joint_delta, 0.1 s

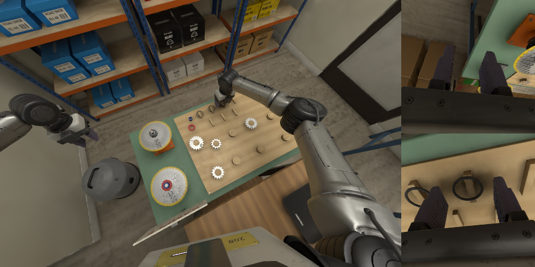R joints 67 28 -84 63 74 -76 22, 631 -222 31, 0 0 -100, 24 -97 0, 64. L joints 94 67 -103 105 98 -86 -122, 458 379 202, -16 -6 -98, 34 -94 0, 37. Torso joints 392. Base. Camera 215 -11 687, 35 -7 -93, -19 -98 0

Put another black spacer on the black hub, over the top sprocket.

R493495500489496508495500
